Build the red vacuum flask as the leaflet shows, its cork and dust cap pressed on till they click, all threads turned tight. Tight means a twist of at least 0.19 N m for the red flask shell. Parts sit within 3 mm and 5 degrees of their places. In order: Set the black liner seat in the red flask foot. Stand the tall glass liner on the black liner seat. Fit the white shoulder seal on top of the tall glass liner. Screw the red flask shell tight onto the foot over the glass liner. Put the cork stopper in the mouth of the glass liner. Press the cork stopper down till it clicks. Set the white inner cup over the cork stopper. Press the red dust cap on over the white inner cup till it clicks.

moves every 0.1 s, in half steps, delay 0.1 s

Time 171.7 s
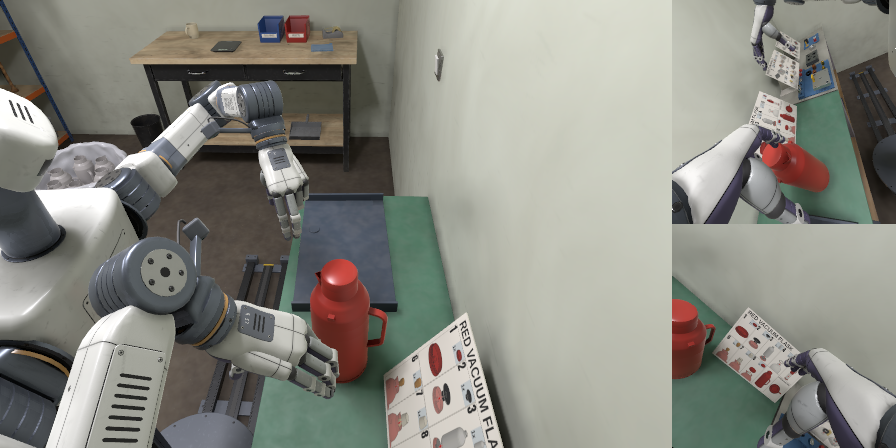C540 R479621313500600500600500505096t515488623i521606624m504606625r487607622l472604602e449599232 L469628399500600500457500590096t515511623i523396625m506395626r490459566l479461559e419608486

hold
hold
hold
hold
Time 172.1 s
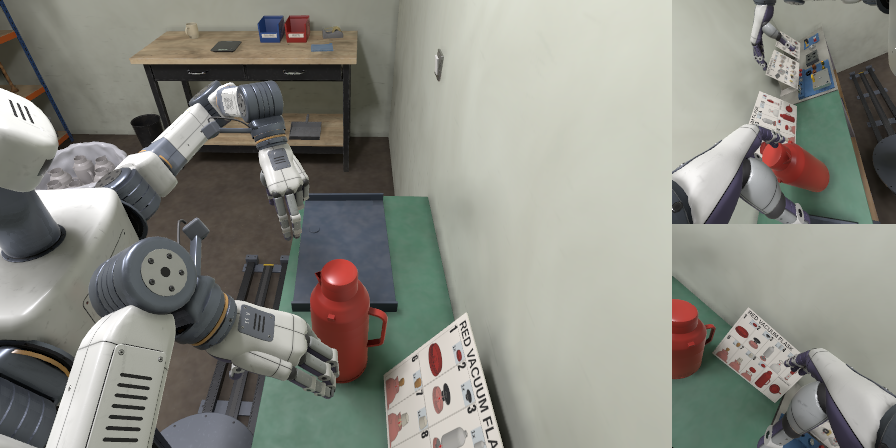C540 R479621313500600500600500506096t515488623i521606624m504606625r487607622l472604602e449599232 L469628399500600500457500590096t515511623i523396625m506395626r490459566l479461559e419608486

hold
hold
hold
hold
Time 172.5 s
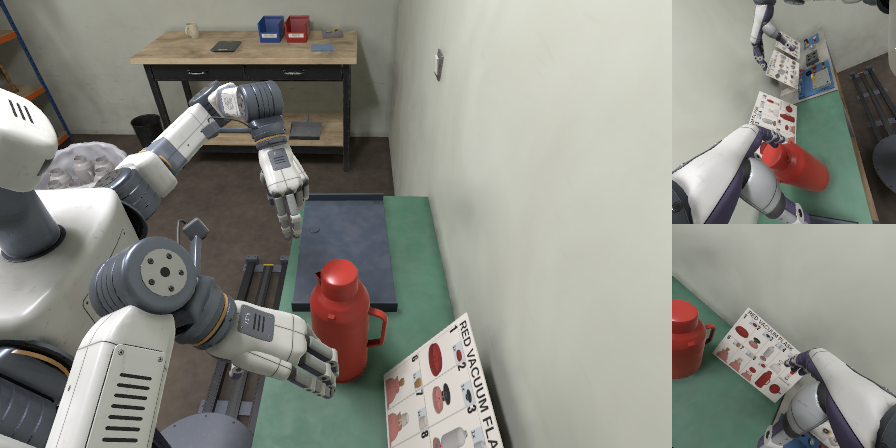C540 R479621313500600500600500506096t515488623i521606624m504606625r487607622l472604602e449599232 L469628399500600500457500590096t515511623i523396625m506395626r490459566l479461559e419608486

done
